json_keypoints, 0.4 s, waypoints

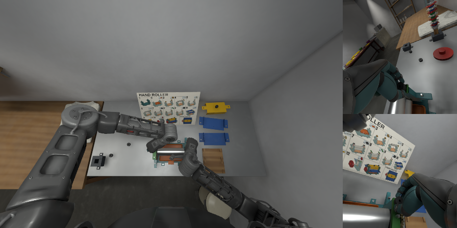R 292 -104 969, 1 0 -100, 93 -38 1, 16, tips 15 30 124, 23 61 125, 6 62 125, -10 43 56. L 293 105 968, 0 0 -100, 51 -86 -1, 16, tips 14 -31 124, 24 -62 125, 6 -62 125, -11 -43 56. Base. Head 0 69. Camera 216 0 1722, 36 0 -93, 0 -100 0
{"right": {"points": [291.3, -103.9, 1089.0, 275.1, -97.4, 968.9, 308.9, -111.2, 969.1], "thumb": [14.8, 30.1, 123.8], "index": [23.3, 61.4, 124.8], "middle": [5.8, 61.8, 124.6], "ring": [-10.1, 43.0, 55.7]}, "left": {"points": [293.0, 104.4, 1087.5, 301.6, 89.3, 967.4, 283.4, 120.4, 967.6], "thumb": [14.0, -30.9, 123.9], "index": [24.3, -61.7, 124.7], "middle": [5.8, -62.2, 124.6], "ring": [-10.8, -43.0, 55.6]}, "base": [0.0, 0.0, 0.000], "head": [0.001, 1.201]}

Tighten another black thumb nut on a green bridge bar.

{"right": {"points": [291.6, -102.4, 1091.0, 275.8, -96.3, 970.9, 308.8, -108.3, 971.1], "thumb": [15.3, 29.0, 123.9], "index": [23.3, 62.0, 124.9], "middle": [5.8, 62.4, 124.7], "ring": [-10.0, 42.6, 56.0]}, "left": {"points": [292.9, 105.7, 1089.1, 301.8, 91.4, 969.0, 283.0, 120.7, 969.2], "thumb": [13.6, -29.8, 124.0], "index": [24.3, -62.4, 124.8], "middle": [5.7, -62.7, 124.6], "ring": [-10.8, -43.0, 55.5]}}
